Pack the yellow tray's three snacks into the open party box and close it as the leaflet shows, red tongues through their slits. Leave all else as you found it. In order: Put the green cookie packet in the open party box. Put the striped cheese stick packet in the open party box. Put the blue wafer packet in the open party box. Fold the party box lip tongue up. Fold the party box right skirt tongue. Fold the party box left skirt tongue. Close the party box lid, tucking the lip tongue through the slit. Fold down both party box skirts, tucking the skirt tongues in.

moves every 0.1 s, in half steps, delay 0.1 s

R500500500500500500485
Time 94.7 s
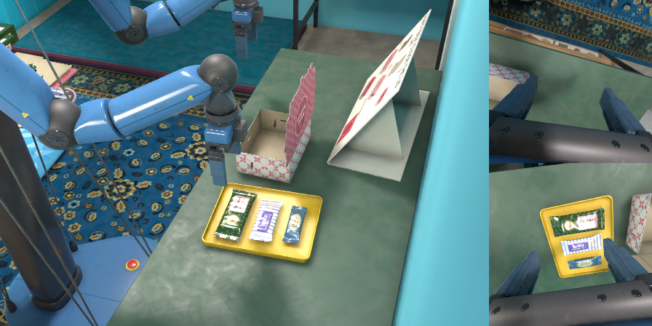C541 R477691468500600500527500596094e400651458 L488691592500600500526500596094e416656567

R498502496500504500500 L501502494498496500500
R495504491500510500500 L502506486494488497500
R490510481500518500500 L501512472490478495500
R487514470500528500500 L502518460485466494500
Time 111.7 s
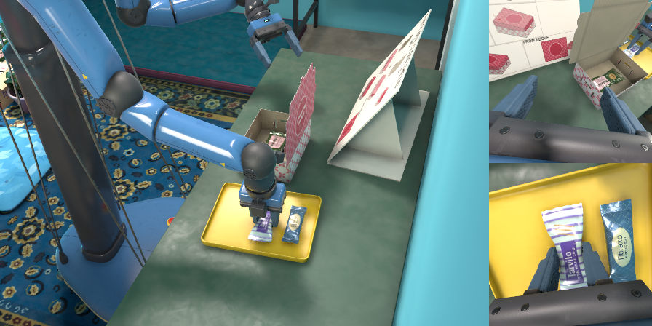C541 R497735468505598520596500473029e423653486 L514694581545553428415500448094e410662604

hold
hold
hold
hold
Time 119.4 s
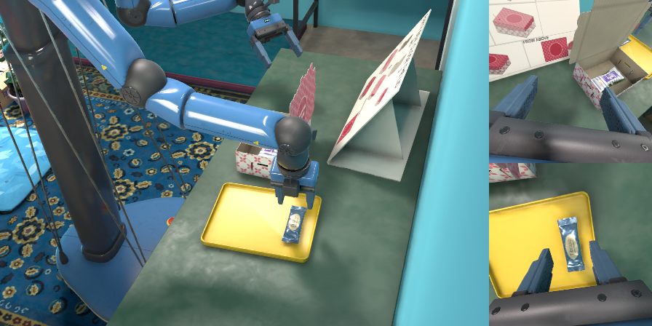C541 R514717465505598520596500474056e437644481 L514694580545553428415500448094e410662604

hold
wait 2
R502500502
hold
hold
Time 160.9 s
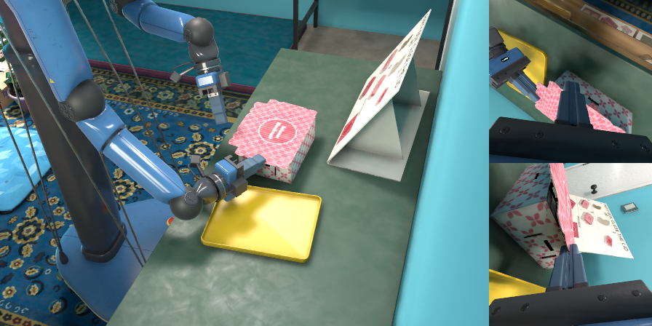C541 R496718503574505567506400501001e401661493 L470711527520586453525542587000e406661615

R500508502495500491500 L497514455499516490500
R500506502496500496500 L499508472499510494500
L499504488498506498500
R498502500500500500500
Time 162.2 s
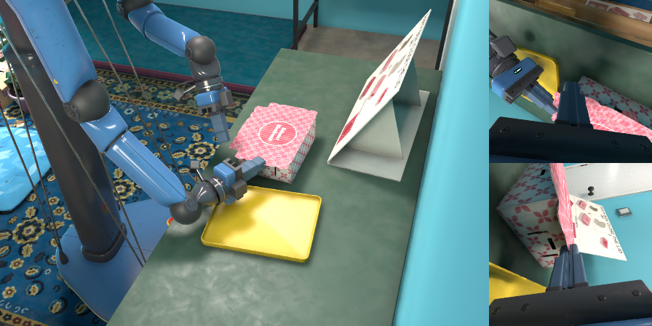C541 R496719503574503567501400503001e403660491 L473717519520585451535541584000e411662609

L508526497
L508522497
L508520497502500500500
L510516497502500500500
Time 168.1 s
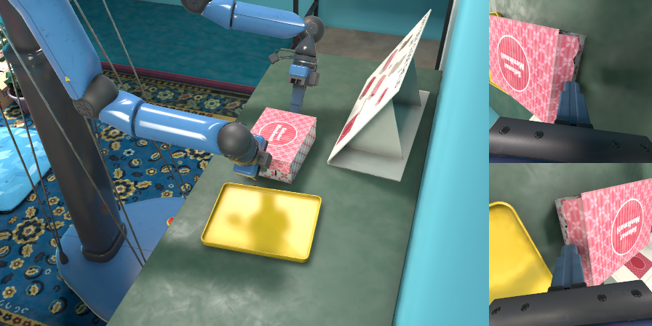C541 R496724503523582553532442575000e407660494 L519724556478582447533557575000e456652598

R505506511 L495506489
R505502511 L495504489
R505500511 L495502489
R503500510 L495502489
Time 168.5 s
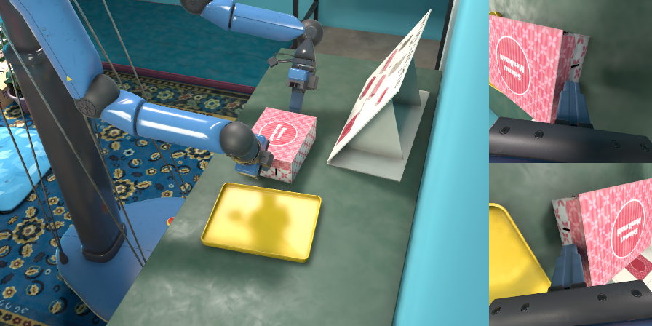C541 R497725505523582553533443575000e408660495 L518725554478582448533557576000e456652597

R503500508
L495502491
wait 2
R502498504 L498498496
R500492498 L500494502
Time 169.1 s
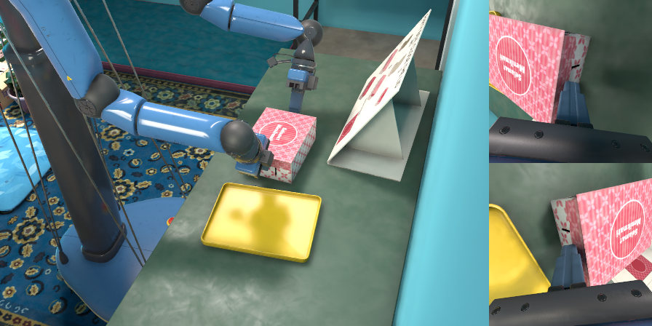C541 R497725505523582552533443575000e408660495 L518725554478583448533556576000e456652597

R497482492 L503482508
R492470485 L504470517
R484458482 L501458524
R476448481500500500540 L497448530500500500540
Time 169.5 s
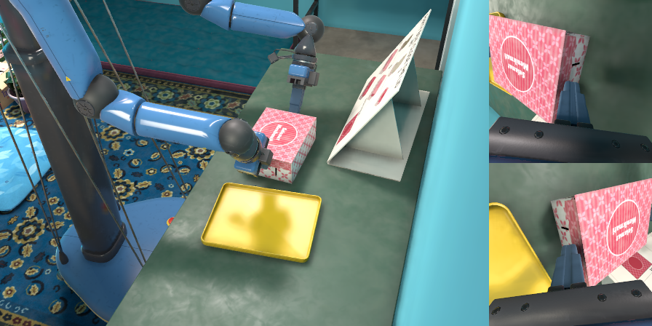C541 R496720503523582553532442575000e406660495 L519721556478582447533557575000e454653599

R465442486500500502540 L486440535500500500540
R457438489500500502540 L476438538500502502540
R449438492500500500540 L469438541500502502540
R444440496500500500540 L467440545500500500540
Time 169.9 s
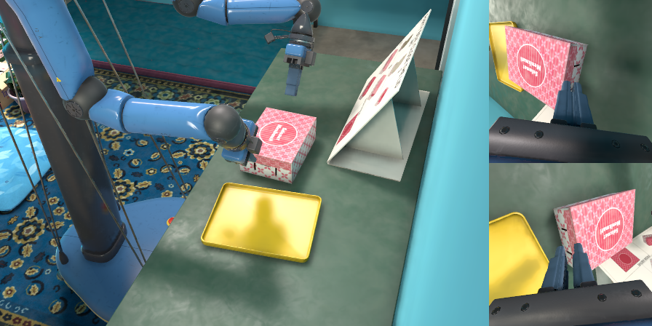C541 R487707500523582552533443575028e397662496 L515707564478582448533557575018e448656602

R448448496502500500540 L467448541499496494540
R456456497502498500540 L474456533497492490540
R468468497500498500530 L481468524499492490540
R480480498 L490480515499494492500
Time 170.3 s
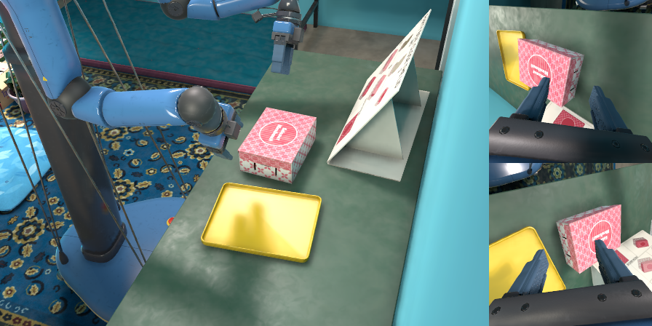C541 R477696499523582553532443575085e390662499 L509697572485583446533556576075e438659605

R490492499 L495492506
L500498502500500498500
hold
hold
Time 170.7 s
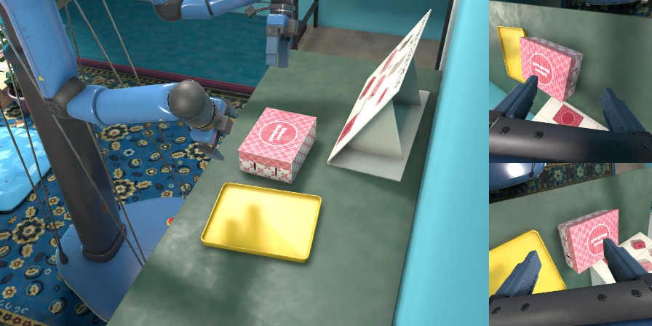C541 R475695499523582553532443575094e390662499 L508695574489583446533555577094e436660605

hold
hold
hold
hold
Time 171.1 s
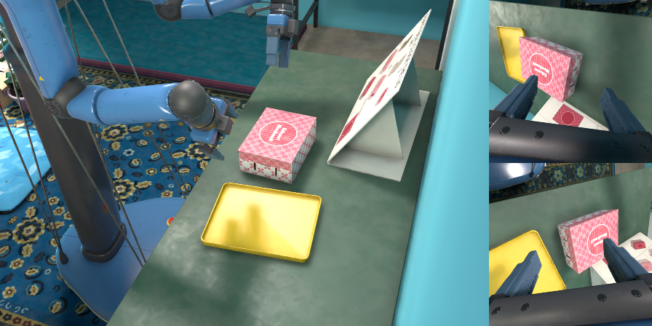C541 R475695499523582553532443575094e390662499 L508695574489583446533555577094e436660605

hold
hold
hold
hold
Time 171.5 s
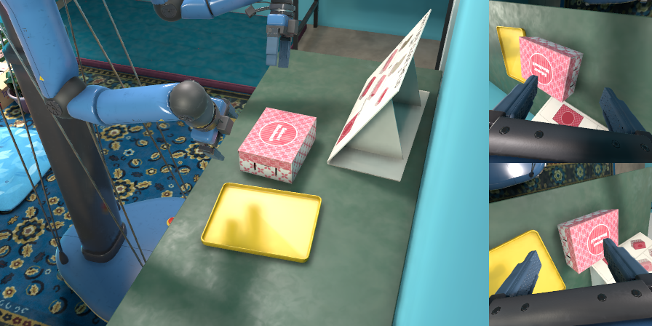C541 R475695499523582553532443575094e390662499 L508695574489583446533555577094e436660605

hold
hold
hold
hold
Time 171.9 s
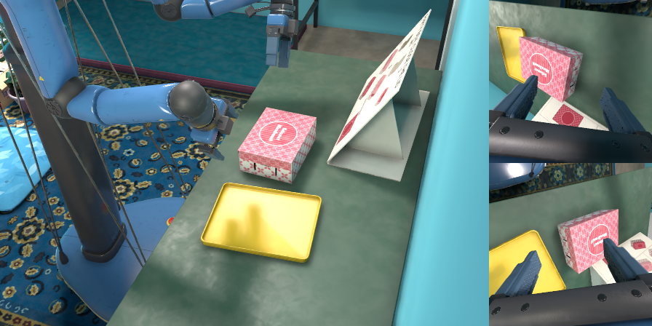C541 R475695499523582553532443575094e390662499 L508695574489583446533555577094e436660605

done
